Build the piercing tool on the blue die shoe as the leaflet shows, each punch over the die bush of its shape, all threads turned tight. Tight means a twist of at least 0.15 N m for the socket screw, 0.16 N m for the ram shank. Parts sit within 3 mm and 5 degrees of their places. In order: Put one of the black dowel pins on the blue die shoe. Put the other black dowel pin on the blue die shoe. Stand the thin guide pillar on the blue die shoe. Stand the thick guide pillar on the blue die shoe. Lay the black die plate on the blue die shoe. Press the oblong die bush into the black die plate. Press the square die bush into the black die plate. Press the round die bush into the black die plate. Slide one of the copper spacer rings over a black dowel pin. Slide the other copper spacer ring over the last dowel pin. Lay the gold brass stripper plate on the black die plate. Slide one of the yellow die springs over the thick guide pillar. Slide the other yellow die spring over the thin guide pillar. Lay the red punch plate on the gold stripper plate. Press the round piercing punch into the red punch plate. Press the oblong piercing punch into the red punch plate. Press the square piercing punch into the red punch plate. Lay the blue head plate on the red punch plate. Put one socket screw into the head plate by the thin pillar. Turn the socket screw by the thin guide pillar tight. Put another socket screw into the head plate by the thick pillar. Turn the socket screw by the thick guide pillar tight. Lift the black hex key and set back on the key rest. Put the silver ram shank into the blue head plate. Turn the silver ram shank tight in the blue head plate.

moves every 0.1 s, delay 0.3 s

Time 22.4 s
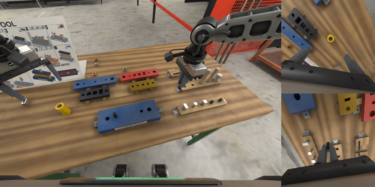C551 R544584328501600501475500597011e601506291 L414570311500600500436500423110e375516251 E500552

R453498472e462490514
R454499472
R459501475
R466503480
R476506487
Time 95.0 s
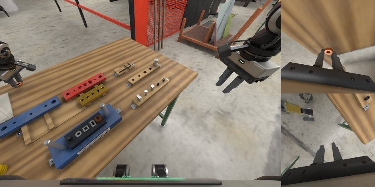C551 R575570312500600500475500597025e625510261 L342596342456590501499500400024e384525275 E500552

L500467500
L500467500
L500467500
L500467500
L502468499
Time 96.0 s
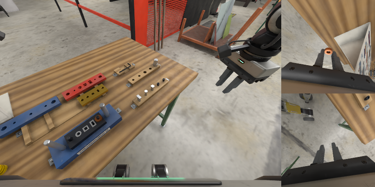C552 R575570312500600500475500597025e625510261 L345561341456590500500500400024e382514270 E500552

L545507467499489499500e493504484
L545507467499489499500e494505486
L545508467499489499500e496504490
L546508468500489499500
L545509467499489500500
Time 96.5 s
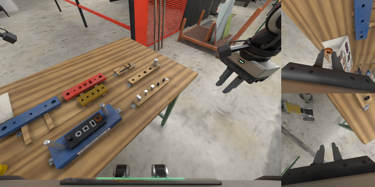C551 R575570312500600500475500597025e625510261 L366561326456590493517501401024e377514259 E500552

L545509467499489500500
L545510468499489499500
L546510468500489499500
L546510467500489499500
L546510467499489499500e505494512
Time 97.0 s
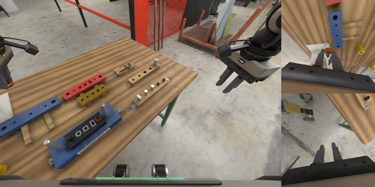C551 R575570312500600500475500597025e625510261 L390564309458590485535501406024e376516255 E500552

L546511468499489499500e507491516
L546512468499489499500
L546512468499489499500
L545512468499489499500
L544513469499490499500
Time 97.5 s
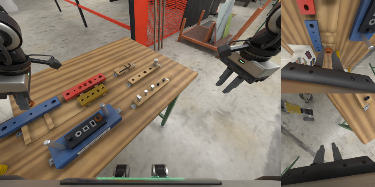C551 R575570312500600500475500597025e625510261 L414570292462590478552501415024e378514260 E500552

L539515473500491499500e520493530
L531515478500492499500
L519516486499495499500
L508516494
L502511499
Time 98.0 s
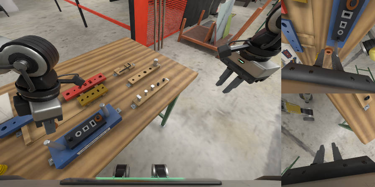C551 R575570312500600500475500597025e625510261 L436576277467590472566501425024e386511275 E500552

L501505500
hold
L500501500
hold
hold
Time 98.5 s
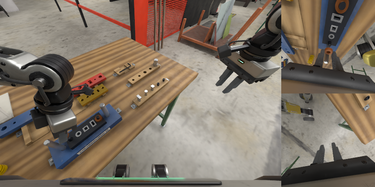C551 R575570312500600500475500597025e625510261 L441582273469590469570500428024e390513280 E500552

hold
L500507500
L500513500
L500513500
L500510500
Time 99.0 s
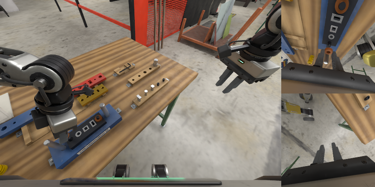C551 R575570312500600500475500597025e625510261 L441583273469590470570500428024e390513280 E500552

L500509500
L500509500
L500509500
L500509500
L500506500
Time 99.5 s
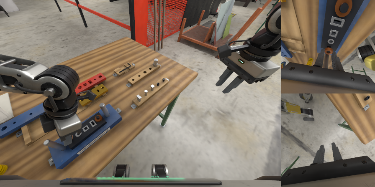C551 R575570312500600500475500597025e625510261 L441589273469590469570500428024e390516282 E500552

hold
hold
L500501500501500500510
L500501500501500500508
L500501500
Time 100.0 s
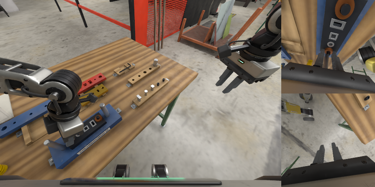C551 R575570312500600500475500597025e625510261 L441592273468590469570500428024e391518283 E500552

hold
L500496500
L500488500
L500479500e497487494
L500471500e497483492
L501467501e497484492
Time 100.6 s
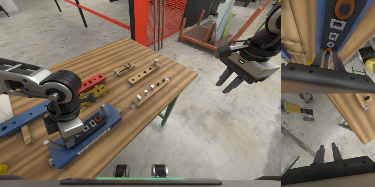C551 R575570312500600500475500597025e625510261 L441592273468590470570500428032e391517283 E500552

L501469500e497485492
L500475499e498488493
L499481500499500500500e498491494
L500488500
L500495500
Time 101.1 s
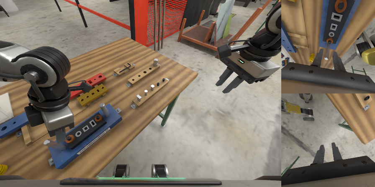C551 R575570312500600500475500597025e625510261 L441577273469590470570501428032e389510279 E500552

hold
hold
L500500500 B500500501
B500500506
B500500516
B500500528
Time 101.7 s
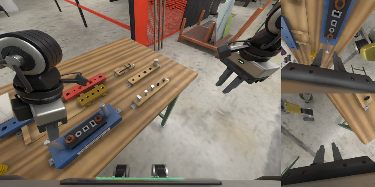C551 R575570312500600500475500597025e625510261 L441571273469590470570500428032e389507277 E500552

R499500501 B500500540
L499500500500499500500 B500500551
B500500560
R499500500 L500500499 B500500566
L500500499 B500500572
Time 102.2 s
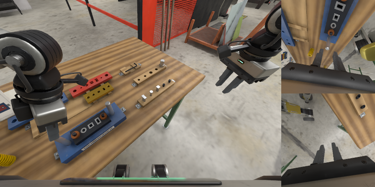C551 R575570312500600500475500597025e625510261 L441571273469590470570500428032e389507277 E500552

B500500576
B500500579
B500500579
B500500577
B500500574
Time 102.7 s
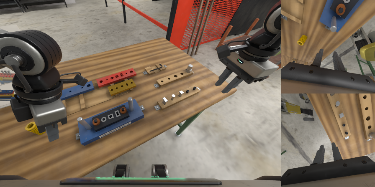C551 R574570313500600500475500597025e625510261 L441571273469590469570500429032e388507277 E500552

B500500569
B500500562
B500500553
B500500543
B500500532
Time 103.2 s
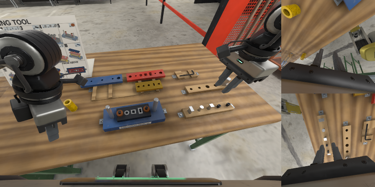C551 R574570313500600500475500597025e625510262 L441571273469590469570500429032e389507277 E500552

B500500521
R501500499 L501500501 B500500509
hold
hold
hold
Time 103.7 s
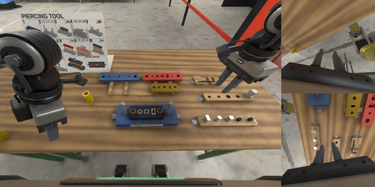C551 R574570313500600500475500597025e625510261 L441571273469590469570500429032e389507277 E500552

hold
R493499504500501500504 L497494508502500498500
R484498510500503500513 L494489518504501495500
R473503517500504500500 L489489533508502492500
R466510522500505500509 L486492545510503489500
